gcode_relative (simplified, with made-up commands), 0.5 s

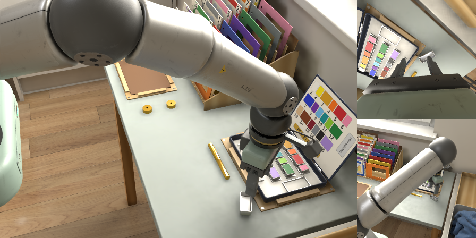R 590 -163 54, 0 0 -100, -77 -64 0, 56. Base. Camera 265 -644 726, 23 71 -67, 95 -30 0

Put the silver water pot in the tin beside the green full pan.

G91 G1 X-25.3 Y-13.9 Z-5.3 A-0.1 B-0.2 C19.0 S56.4
